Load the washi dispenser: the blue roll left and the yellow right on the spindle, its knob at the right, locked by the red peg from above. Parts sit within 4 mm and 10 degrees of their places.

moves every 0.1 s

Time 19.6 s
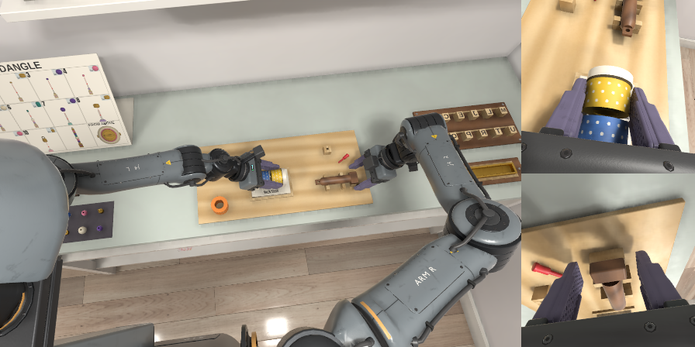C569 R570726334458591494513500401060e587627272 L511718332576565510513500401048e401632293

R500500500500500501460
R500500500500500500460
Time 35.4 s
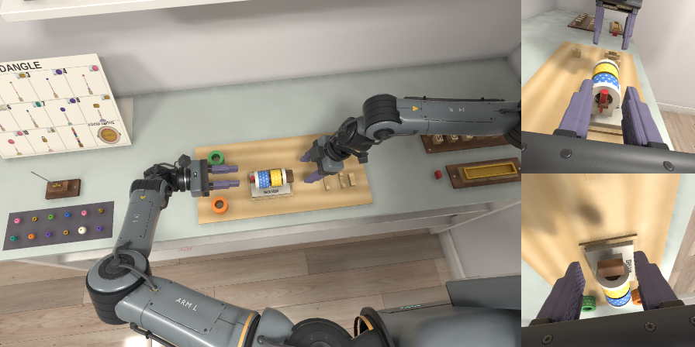C569 R533708334457590495513501401056e634629328 L480704328598514513513500401034e439640251

R528468504 L472469497
R518480501 L483479498
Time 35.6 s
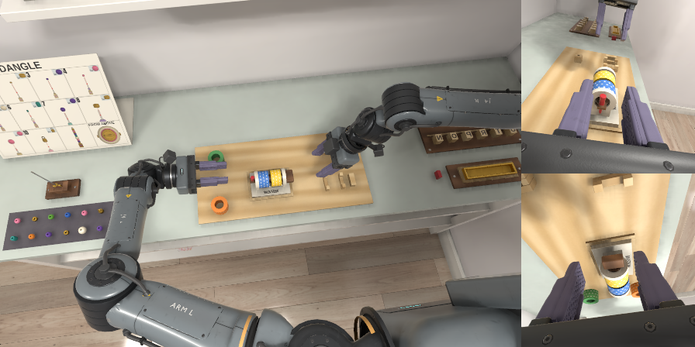C569 R539701335457590495513501401056e641625328 L474697327598514513513500401034e438636249

R508492500 L493491499
hold
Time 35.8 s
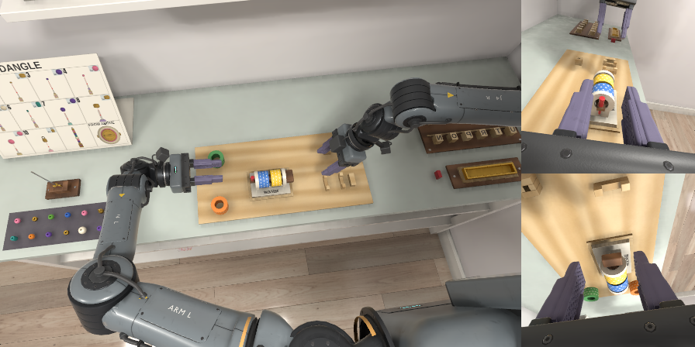C569 R541699335457590495513500401056e643624328 L472694327598514513513500401034e438634249

hold
L500500500
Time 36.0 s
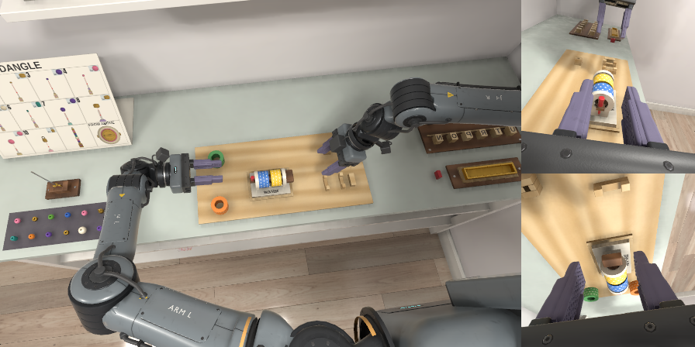C569 R541699335457590495513500401056e643624328 L472695327598514513513500401034e438634249

hold
hold
